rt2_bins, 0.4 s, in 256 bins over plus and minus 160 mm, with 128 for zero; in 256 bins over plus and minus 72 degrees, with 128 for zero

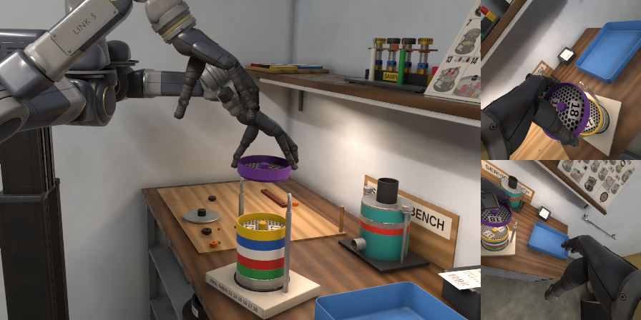R 340 -431 474, 0 0 -100, 100 0 0, 96, tips 15 -12 123, 21 106 124, 4 106 125, -13 107 122, -28 104 102. L 465 -173 316, 0 0 -100, -99 11 0, 96, tips 15 21 119, 21 -115 120, 4 -112 123, -13 -108 121, -28 -101 104. Base. Camera 307 -1238 589, 9 97 -24, 100 -9 2

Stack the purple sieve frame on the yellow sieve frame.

0 128 128 128 128 128 128 0 128 128 128 128 128 128 128 128 128 128 128 128 128 128 128 128 128 118 128 128 128 0 127 127 128 128 128 128 128 128 128 128 128 128 128 128 128 128 128 128
